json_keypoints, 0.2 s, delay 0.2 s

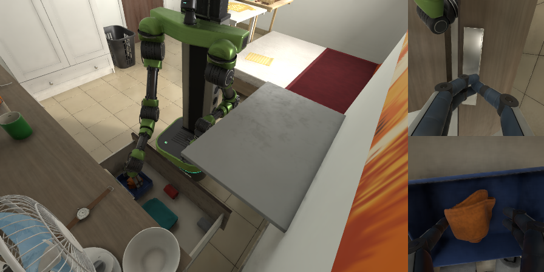R 575 -40 344, 5 5 -100, 14 99 5, 96, tips 0 -57 146, 12 56 147, -12 56 147. L 361 194 513, 88 -12 -47, -46 7 -89, 0, tips 0 0 143, 12 -3 145, -12 -3 145. Base. Camera 939 610 1487, -61 -31 -73, -52 85 7
{"right": {"points": [568.1, -45.3, 463.2, 566.7, -96.9, 340.4, 582.6, 17.5, 346.7], "thumb": [0.0, -57.0, 146.1], "index": [11.5, 55.7, 147.3], "middle": [-11.5, 55.7, 147.2]}, "left": {"points": [255.7, 208.8, 568.4, 356.3, 195.2, 503.7, 365.5, 193.7, 521.4], "thumb": [0.0, 0.3, 143.0], "index": [11.5, -2.8, 145.3], "middle": [-11.5, -3.4, 145.0]}, "base": [0.0, 0.0, 0.000]}

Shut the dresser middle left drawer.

{"right": {"points": [565.8, -49.1, 467.5, 565.0, -102.3, 344.9, 581.1, 13.9, 350.7], "thumb": [0.0, -57.7, 146.1], "index": [11.5, 56.9, 147.1], "middle": [-11.5, 56.9, 147.0]}, "left": {"points": [255.6, 208.7, 568.5, 356.2, 195.2, 503.7, 365.5, 193.7, 521.5], "thumb": [0.0, -15.4, 133.8], "index": [11.5, 11.8, 137.6], "middle": [-11.5, 9.1, 138.9]}, "base": [0.0, -0.1, -0.001]}
